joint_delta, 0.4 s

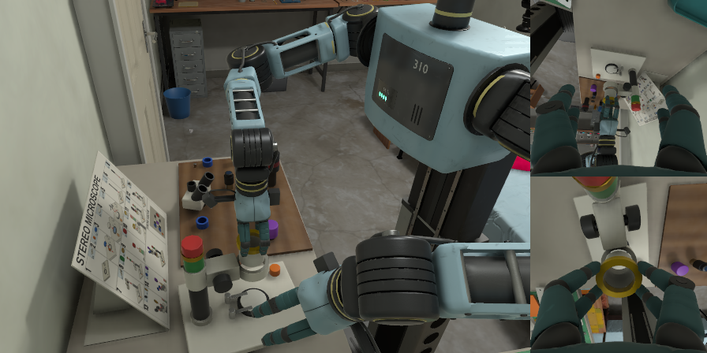R joints 75 13 -89 90 -105 87 -1, 435 17 230, 0 0 -100, -22 -98 0, 45, tips 19 -30 130, 19 31 131, -19 31 131, -19 -30 131. L joints 116 79 -121 107 -57 67 25, 444 275 347, 6 -54 -84, 99 12 0, 112, tips 19 66 131, 19 -66 131, -19 -66 131, -19 66 131. Torso joints 857. Base. Camera 623 567 811, -29 -75 -59, -93 36 1

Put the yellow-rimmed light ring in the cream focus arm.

R501515469569422477566485t499518496i501470490m501470490r501528491 B500500500
